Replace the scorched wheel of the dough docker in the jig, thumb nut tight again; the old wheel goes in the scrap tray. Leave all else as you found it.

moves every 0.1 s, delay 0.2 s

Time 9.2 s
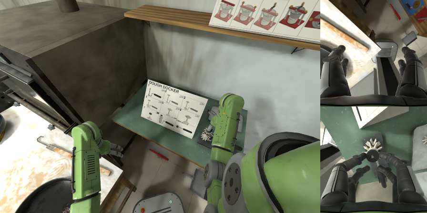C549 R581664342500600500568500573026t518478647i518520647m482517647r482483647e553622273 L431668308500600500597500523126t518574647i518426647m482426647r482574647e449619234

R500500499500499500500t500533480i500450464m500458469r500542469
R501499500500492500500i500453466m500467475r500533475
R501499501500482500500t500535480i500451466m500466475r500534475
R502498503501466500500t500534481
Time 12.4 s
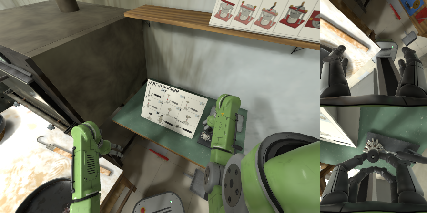C549 R576664341500600500597500477022t518480646i518518646m482505641r482495641e551615269 L431668308500600500597500523126t518574647i518426647m482426647r482574647e449619234

R499499499500501500500t500509497i501485495m500490495r500510495
R499499499500503500500t500499500i500500501m500500501r500500501
R498499499500507500500t500499500i500501500m500501500r500499500
R497499499501513500500t500499500i500501500m500501500r500499500
R495499501501530500500t500498500i500501499m500501499r500499499
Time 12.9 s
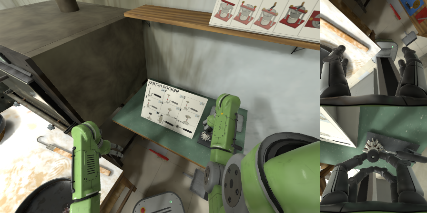C549 R576663341500600500597500476025t518479646i518519647m482506642r482494642e551615269 L431668308500600500597500523126t518574647i518426647m482426647r482574647e449619234

R494500502500547500500t500494500i500505499m500507501r500493501
R494500504500555501500i500505499m500514502r500486502
R495500506500557501500t500498500i500505499m500515503r500485503
R496499507500557500500t500501500i500502500m500511503r500488503
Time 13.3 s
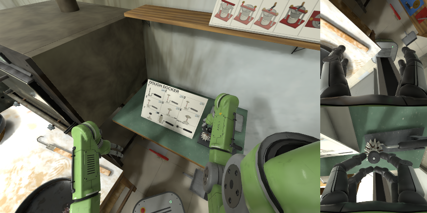C549 R575663342500600501578500437031t518476646i518523647m482509642r482491643e551618270 L431668308500600500597500523126t518574647i518426647m482426647r482574647e449619234

R498499507500557500500m500507502
R500499507500557500500
R502499507500557500500i500499500r500498500e503503510
R504499507500557500500e503499508
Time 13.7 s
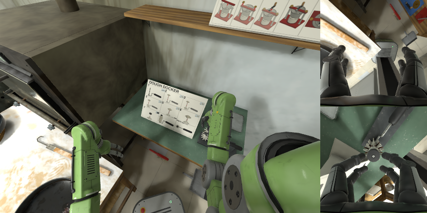C549 R573663345500600500502500400037t518474646i518527646m482524646r482476646e552622274 L431668308500600500597500523126t518574647i518426647m482426647r482574647e449619234

R505499506500557501500r500499500e503499507
R506500504500557500500m500501500e503499506
R508499503500557500500e503500504
R508499501500557500500e503501503
